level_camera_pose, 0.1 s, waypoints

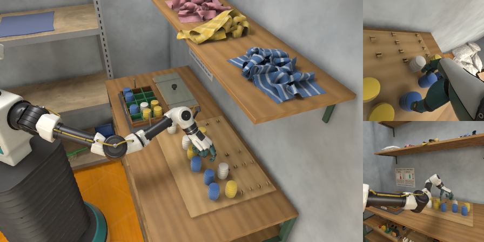R 101 999 929, 0 100 1, 84 0 -55, 76, tips 15 1 125, 24 92 126, 6 92 126, -10 40 66, -21 39 60. Base. Camera 1116, 0 65 76, 100 0 0
R525750482500600501584500445076t500500500i500500500m500500500r500500500l500500500 B500500500

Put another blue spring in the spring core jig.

R530750469500600500577500436076i500501500m500501500
